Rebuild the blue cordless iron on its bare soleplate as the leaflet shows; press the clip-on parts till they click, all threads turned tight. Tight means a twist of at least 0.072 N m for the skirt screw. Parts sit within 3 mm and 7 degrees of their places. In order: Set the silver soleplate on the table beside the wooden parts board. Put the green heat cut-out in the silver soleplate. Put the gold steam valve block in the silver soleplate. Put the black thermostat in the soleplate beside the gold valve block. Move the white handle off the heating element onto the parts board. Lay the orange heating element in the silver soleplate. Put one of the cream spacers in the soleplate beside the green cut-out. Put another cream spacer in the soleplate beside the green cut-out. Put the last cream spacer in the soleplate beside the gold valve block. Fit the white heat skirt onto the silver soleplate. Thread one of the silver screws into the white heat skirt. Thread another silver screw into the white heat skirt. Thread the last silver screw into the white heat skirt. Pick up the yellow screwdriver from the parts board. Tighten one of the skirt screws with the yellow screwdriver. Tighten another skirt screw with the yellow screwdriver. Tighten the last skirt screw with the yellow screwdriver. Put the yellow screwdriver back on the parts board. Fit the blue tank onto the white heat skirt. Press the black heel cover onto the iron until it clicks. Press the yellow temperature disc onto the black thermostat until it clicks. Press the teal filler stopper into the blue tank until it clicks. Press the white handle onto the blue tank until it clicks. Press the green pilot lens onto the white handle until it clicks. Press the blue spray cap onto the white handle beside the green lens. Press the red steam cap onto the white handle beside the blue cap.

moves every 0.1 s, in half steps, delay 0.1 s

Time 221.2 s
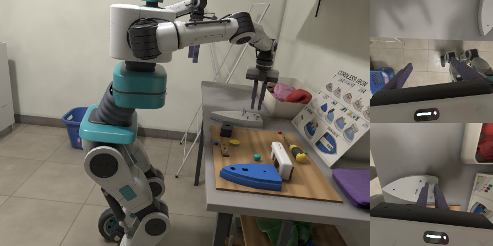C521 R587597565500600500599500487021e546514505 L516564632500600500515500401128e458523672

R482462455500436500500
R478484454499430502500
R478498454499428502500
R478500454499428502500
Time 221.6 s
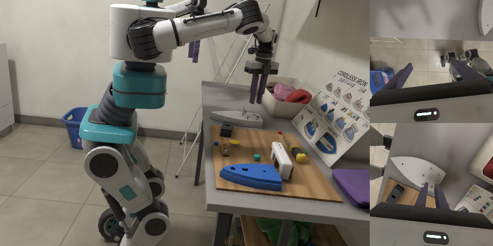C521 R583590556500600500593500536021e548506493 L516564632500600500515500401128e458523672

R479500452500428500500
R479500452500428500500
R479500452499430502500
R479500452499430502500
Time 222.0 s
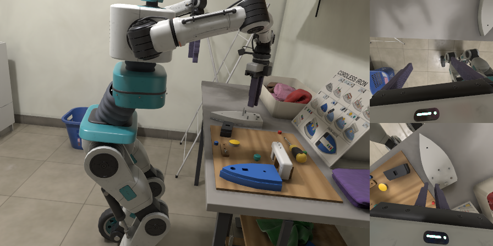C521 R579590547501600500566499575021e550504480 L516564632500600500515500401128e458523672

R478500454499428502500
R478500454499428502500
R479502452499428502500
R479502452500428500500
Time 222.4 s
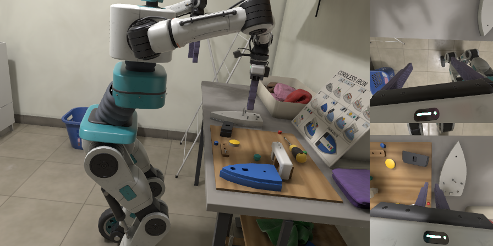C521 R574590536500600500517500598021e549504468 L516564632500600500515500401128e458523672

R479500452500430500500e490498448
R478500454499430502500e489498453
R478500454499428502500e489504453
R479500452499428502500e488508452
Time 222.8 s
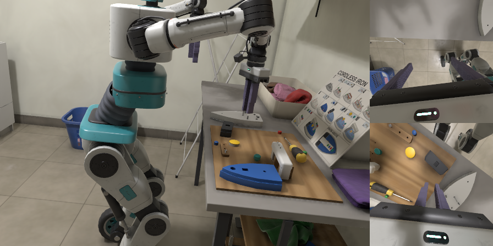C521 R569591525500600500457500590021e548504457 L516564632500600500515500401128e458523672

R479500452499428502500e485508449
R479500452500428500500e482506449
R479500452500428500500
R479500452499430502500
